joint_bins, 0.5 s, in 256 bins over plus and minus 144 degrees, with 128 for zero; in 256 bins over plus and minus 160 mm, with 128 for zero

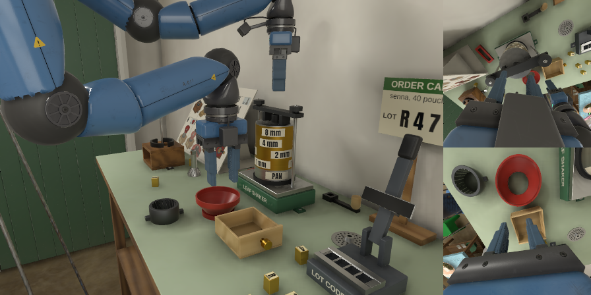R joints -20 4 99 0 -103 116, 438 -85 122, 0 -1 -100, 100 -10 0, 38. L joints -21 47 62 0 -110 -14, 643 -1 298, -1 0 -100, -57 -82 0, 44. Torso joints 825. Base. Camera 148 -641 361, 44 85 -27, 88 -47 -2

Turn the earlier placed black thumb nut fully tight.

128 128 128 128 128 128 104 124 131 121 128 132 163 119 128 128 128 128
